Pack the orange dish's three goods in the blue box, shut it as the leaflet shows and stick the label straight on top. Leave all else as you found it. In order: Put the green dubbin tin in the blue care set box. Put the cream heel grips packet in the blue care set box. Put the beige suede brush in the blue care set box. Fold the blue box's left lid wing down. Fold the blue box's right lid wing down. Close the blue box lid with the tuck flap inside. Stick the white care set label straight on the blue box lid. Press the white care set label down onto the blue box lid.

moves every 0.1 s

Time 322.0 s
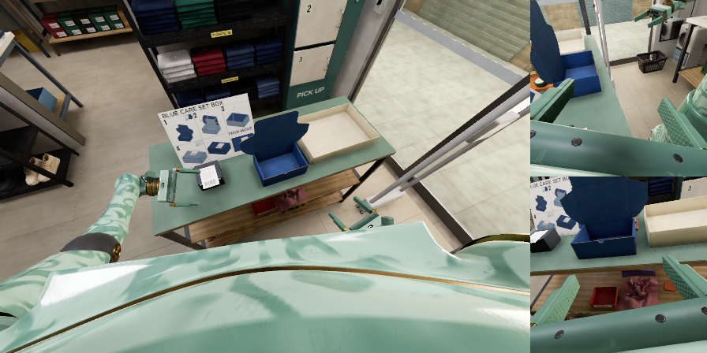C560 R572659310453528584587497550110e574603209 L438650324596526510502528404110e409600260

hold
hold
R497501503500499498500
R494504508501497495500
R491506513502496491500
R487507518503494488500e503505513
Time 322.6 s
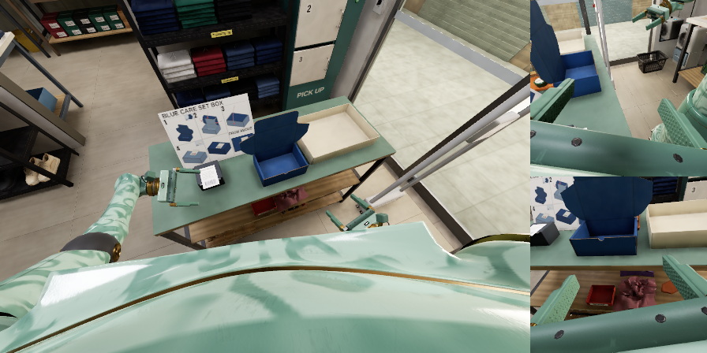C560 R569661313452530583584489553110e574604211 L438650324596526510502528404110e409600260

R484508523504492484500e505506518
R483509528505491480500e504508522
R481509533507490477500e504508525
R480507538510488473500e505508529
R480503542513486468500e506507533
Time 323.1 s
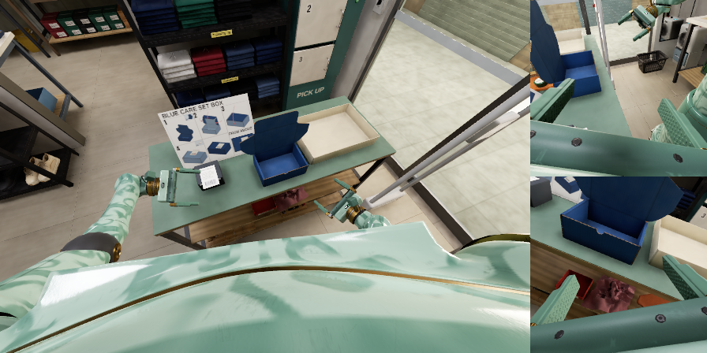C560 R559665330451539578561451562110e576609225 L438650324596526510502528404110e409600260

R480498547516485464500e506506536
R482492551519485460500e506504539
R484484555522484457500e506501542
R485475559527483453500e507498545
R485464560531484451500e507496546
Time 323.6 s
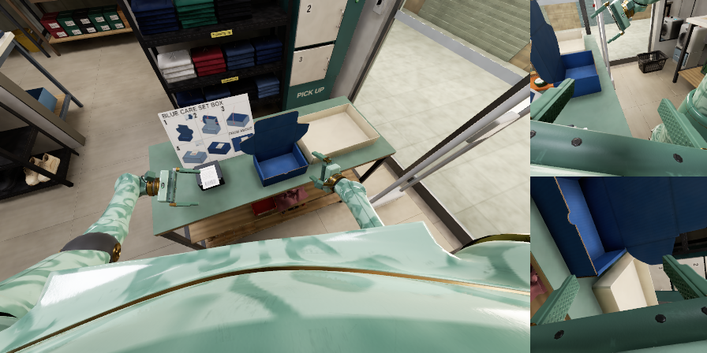C560 R549659360460542582484409539110e579610248 L438650324596526510502528404110e409600260

R484452562535484448500e506492547
R482442558538484447500
R478433553542484445500
R473424546547484444500
R468420536549484444500
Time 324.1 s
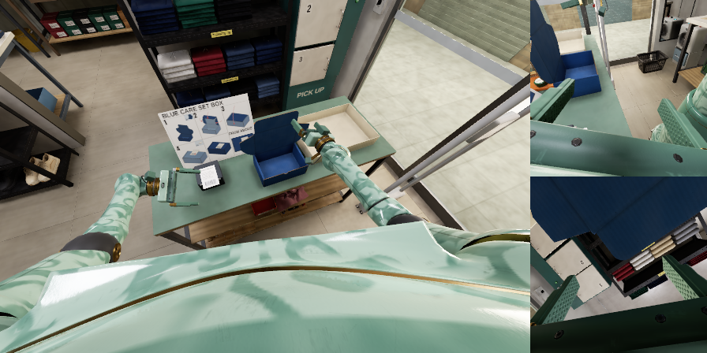C560 R537626391462510592410473466110e583603274 L438650324596526510502528404110e409600260

R464422523551484445500
R461428511553484446500
R461440500553484448500
R463451491554483449500
R470468484552482452500
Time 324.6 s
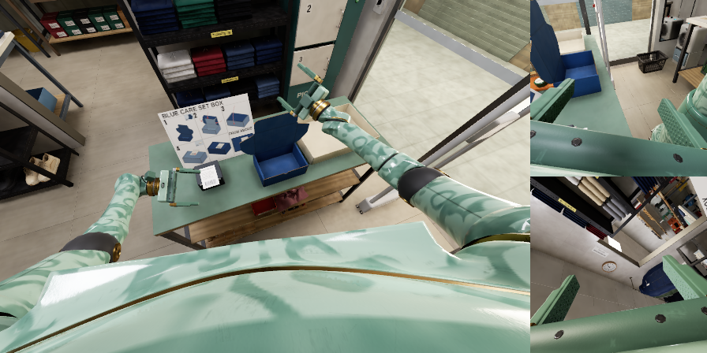C560 R517590396428481567459589481110e588587295 L438650324596526510502528404110e409600260

R479481481550480453500
R490495481546480456500
R502506482543479458500
R514513485538479459500
R525517489533480461500
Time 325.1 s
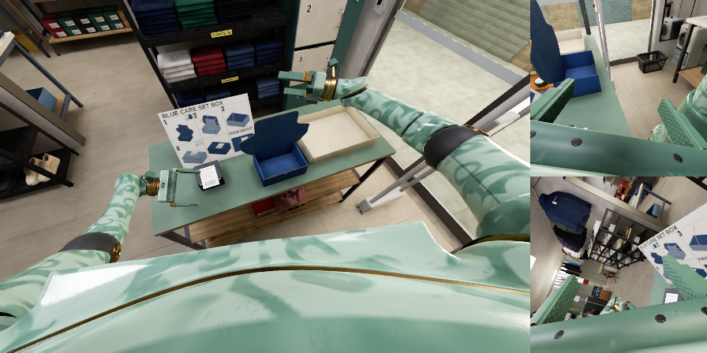C560 R514589386405513527528574561110e594567306 L438650324596526510502528404110e409600260

R535518493528480464500
R541517496523481467500
R546515498519483469500
R548512499515485472500
R546508499511487475500
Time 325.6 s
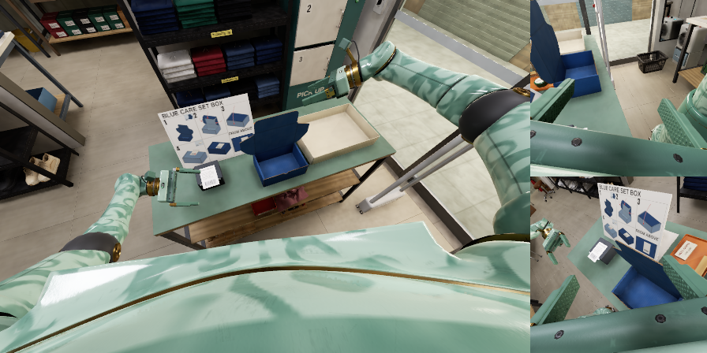C560 R537598384421560512529520594110e599552309 L438650324596526510502528404110e409600260

R542505499508489478500
R537503500506492483500
R531501500504494486500
R523500499503495490500
R515500499502497493500
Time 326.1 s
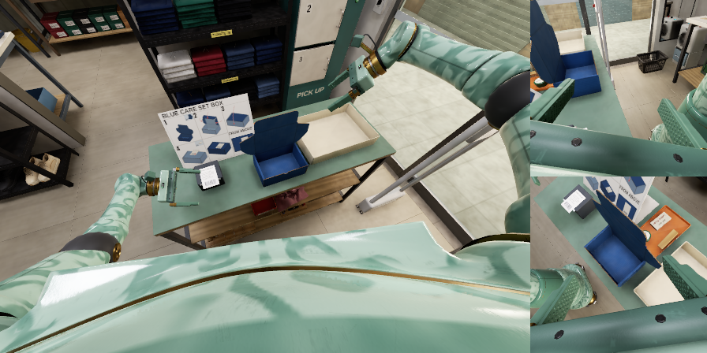C560 R556599385441580510518501598110e602544309 L438650324596526510502528404110e409600260

R507500499
hold
R500499500
hold
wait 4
R499499499
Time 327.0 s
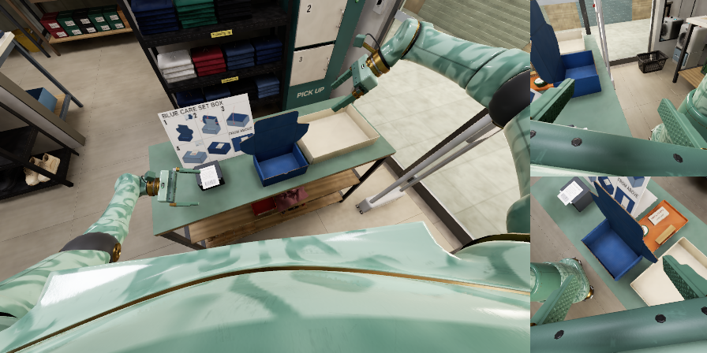C560 R558599385443582510517500599110e602544309 L438650324596526510502528404110e409600260

hold
hold
hold
B500499501
B500495506
B499490512
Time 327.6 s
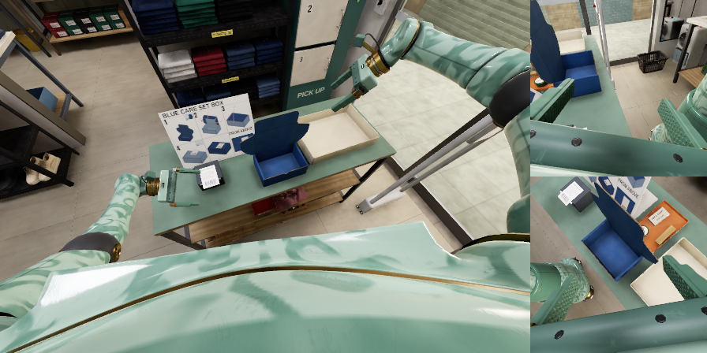C560 R558599384443582510517500599110e603543309 L439650324596526510502528404110e410600260

B499485517
B499479523
B499474529
B499470535
B498466539
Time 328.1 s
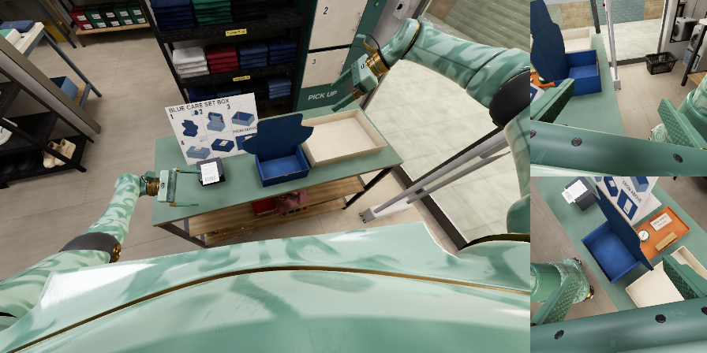C560 R557599384443582510517500599110e602543309 L438650324596526510502528404110e409600260

B498461544
B499459547
B499455551
B499453554
B499451556
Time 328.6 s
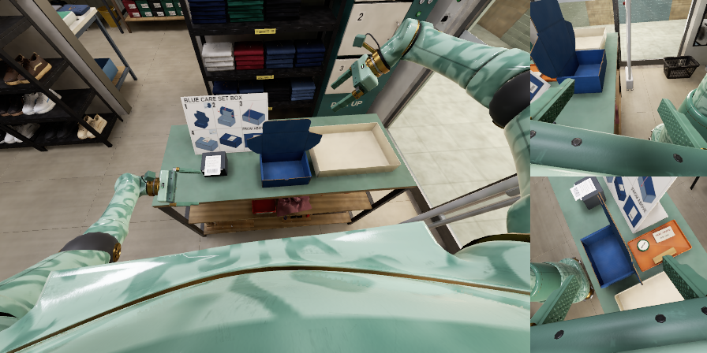C560 R557599384443582510517500599110e602543309 L438650324596526510502528404110e409600260

B498450557
B498448559
B499449558
B499448559
B499450557
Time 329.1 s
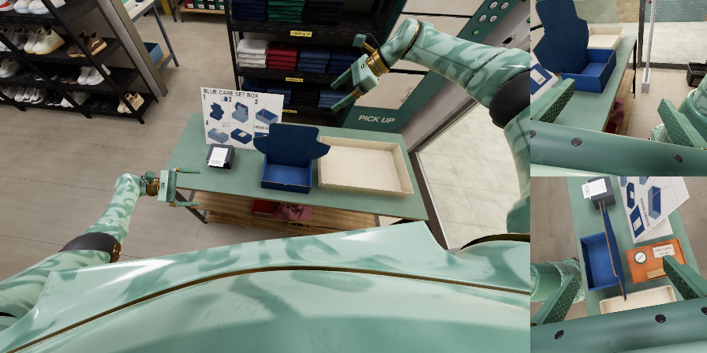C560 R557599384443582510517500599110e602543309 L438650324596526510502528404110e409600260

B499451556
B499453553
B498455551
R501500500 B498459547
B499462544
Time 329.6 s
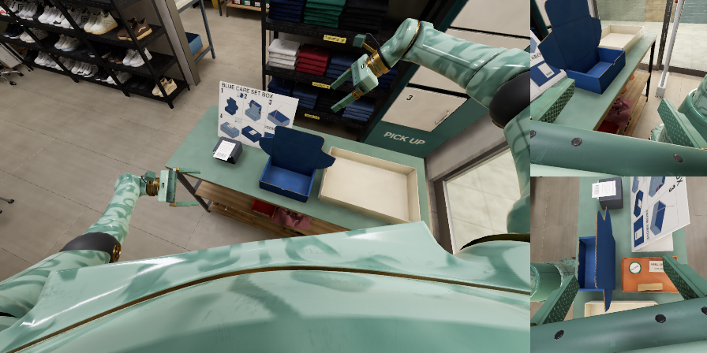C560 R557599384443582510517500599110e602543309 L438650324596526510502528404110e409600260

B499466539
B499469535
B499475528
B499479523
B499484518
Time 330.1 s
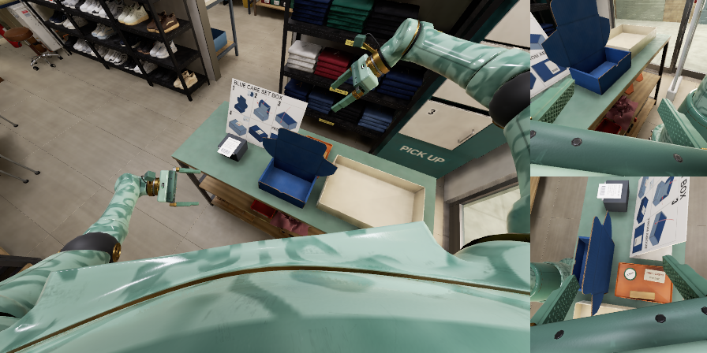C560 R557599384443582510517500599110e602543309 L438650324596526510502528404110e409600260

B499490512
B499495506
hold
hold
hold
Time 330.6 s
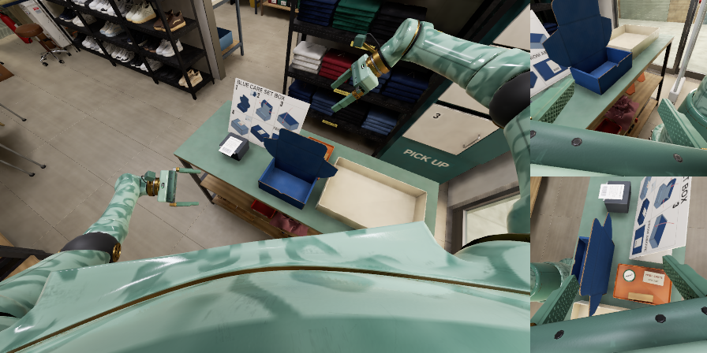C560 R558599384443582510517500599110e602544309 L438650324596526510502528404110e409600260

hold
hold
R500502499 L500502499e499502500
R500506499e500508500 L500506499e498506500
R500510500e500513500 L500510500e498511499
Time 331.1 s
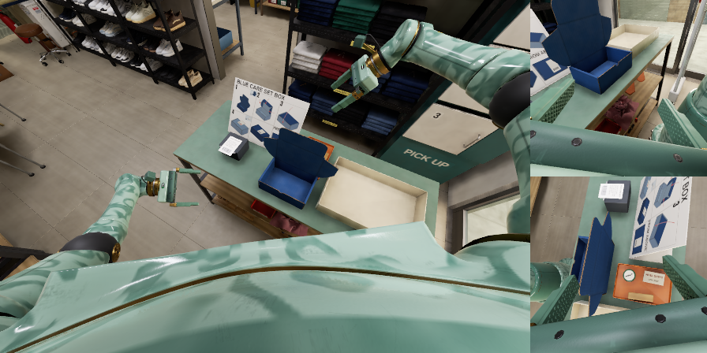C560 R558599384443582510517500599110e602544309 L438650324596526510502528404110e409600260

R500514500e500516500 L500514500e498515499
R500517500e501519500 L500517500e498518499
R500520499e501522500 L500520500e499520500
R500523499e501524500 L500523500e499520502
R500525500e500524501 L500525500e499519504
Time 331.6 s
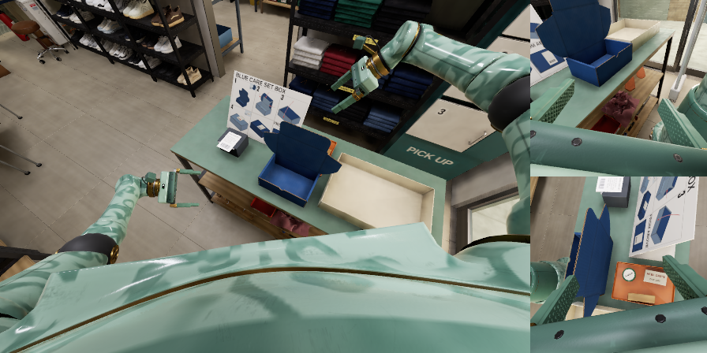C560 R558600384443582510517500599110e603545308 L439651323596526510502528404110e408599260

R500524500e500523501 L499524499e499520502
R499521500e501522501 L499521500e499521499
R500519499e502521500 L500519500e498522498
R500519499e502521500 L500519499e498521498
R500519500e502520501 L500519499e498521498
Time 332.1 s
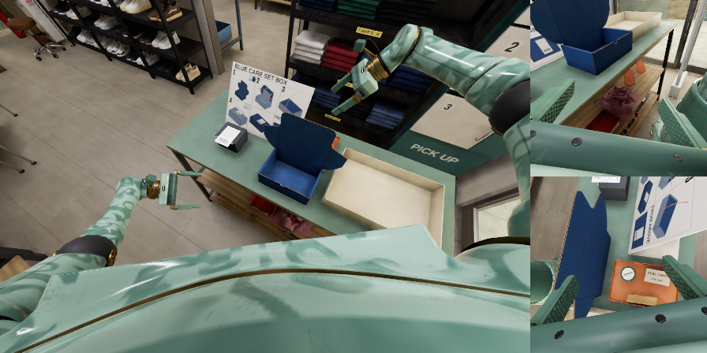C560 R558601382443582510517500599110e604546307 L439652322596526510502528404110e408600258

R500519500e502520501 L500519500e498521498
R500521499e502522501 L500521500e499522499
R500520499e502521501 L500520500e498522498
R500520500e502522501 L500521499e498522498
R500519500500500500500e502522501 L500520499e498522498
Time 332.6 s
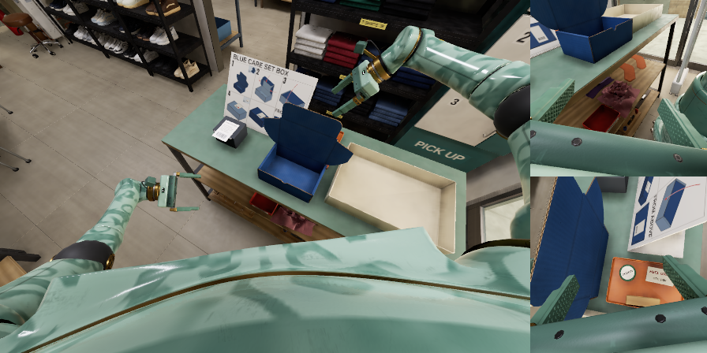C560 R558601380443582510517500599110e605547305 L439652319596526510502528404110e407600256

R500519499e503521501 L500519500e498521498
R500521499e503521501 L500520500e498521499
R500520500e503521501 L500520500e497521499
R500519500e503521501 L500519500e497522497
R500519500e503521501 L500520499e497522498
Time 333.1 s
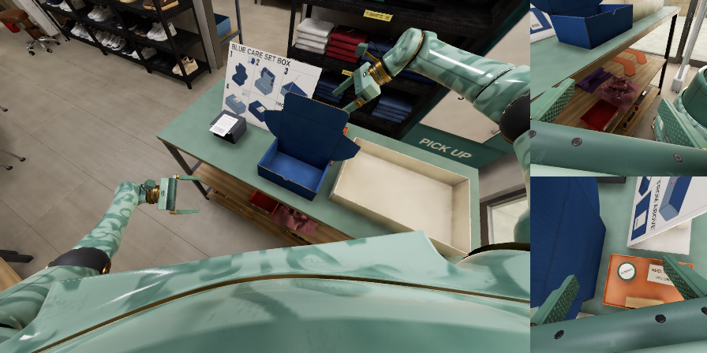C560 R558601378443582510517500599110e607547303 L439652317596526510502528404110e406601252

R500519500e503521501 L500520499e497521498
R501520500e503521501 L500520500e497521499
R500519499e504521501 L500519500e497521498
R500519499e504521501 L500519500e497522498
R500520499e503522502 L500519499e496522498
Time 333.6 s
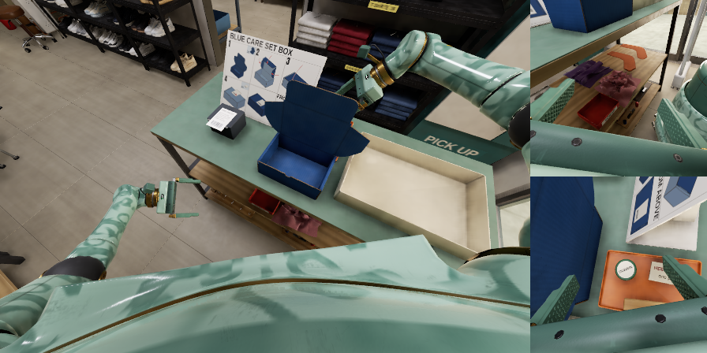C560 R559601374444582510517500599110e610548300 L440652314596526510502528404110e405601248

R500520500e503522502 L500520500e497521499
R500520500e503521502 L500520500e496521499
R500519500e504522502 L500519500e495521498
R500519499e504522501 L500520499e496521498
R500519499e504522501 L500520499e496520499
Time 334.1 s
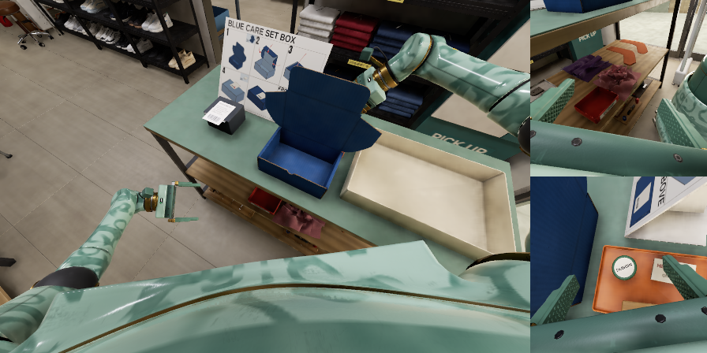C560 R559601370443582510517500599110e613548296 L440652310596526510502528404110e403602243

R500519499e504522501 L500519499e495520499
R500519499e504521501 L500518500e494519498
R500516500e504520501 L500517500e493519498
R500512500e505519501 L500513500e492519496
R500508499e504514501 L500508500e493513496
